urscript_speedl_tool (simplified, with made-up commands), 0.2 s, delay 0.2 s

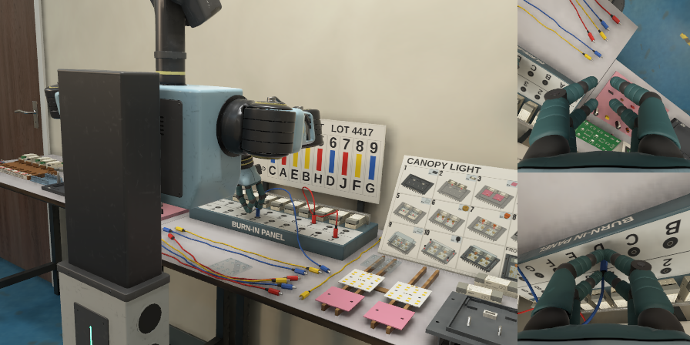R -3 421 1408, 22 97 10, -57 4 82, 0, tips 19 -5 130, 19 5 132, -19 7 131, -19 -9 132. L -286 270 1453, 0 98 -21, -100 0 1, 16, tips 19 16 131, 19 -16 131, -19 -16 131, -19 16 131. Base. Camera 504, 1 22 98, 100 -3 0

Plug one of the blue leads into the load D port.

right: speedl(in_tool([0.002, 0.002, 0.003, 0.00, 0.00, 0.00]), a=5)
right: rq_move(255)
right: set_thumb([0.000, 0.000, 0.000])
right: set_index([0.000, 0.000, 0.000])
right: set_middle([0.000, 0.000, 0.000])
right: set_ring([0.000, 0.000, 0.000])
left: speedl(in_tool([0.001, 0.001, 0.000, 0.00, 0.00, 0.00]), a=5)
left: rq_move(218)
left: set_thumb([0.000, 0.000, 0.000])
left: set_index([0.000, 0.000, 0.000])
left: set_middle([0.000, 0.000, 0.000])
left: set_ring([0.000, 0.000, 0.000])
set_base([0.000, 0.000, 0.00])
